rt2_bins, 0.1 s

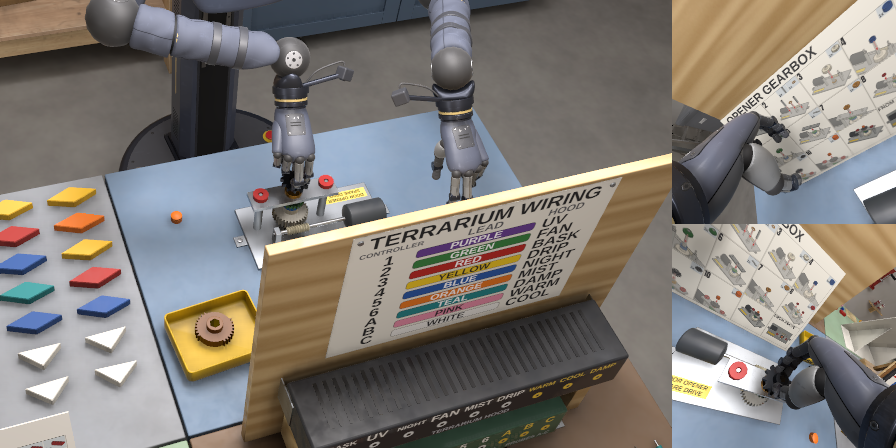R 592 -101 148, 0 0 -100, 97 -24 0, 14, tips 15 32 124, 24 59 125, 6 62 125, -10 42 56, -22 42 51. L 769 103 222, 0 0 -100, -100 7 0, 59, tips 15 -10 124, 24 -83 126, 7 -83 125, -10 -40 66, -21 -39 59. Camera 1674 -745 1571, -52 36 -78, 43 89 13

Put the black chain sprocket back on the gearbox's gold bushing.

0 128 128 123 128 128 128 254 128 128 128 128 128 128 128 128 128 128 128 128 128 128 128 128 128 128 128 128 128 99 128 128 128 128 128 128 128 128 128 128 128 128 128 128 128
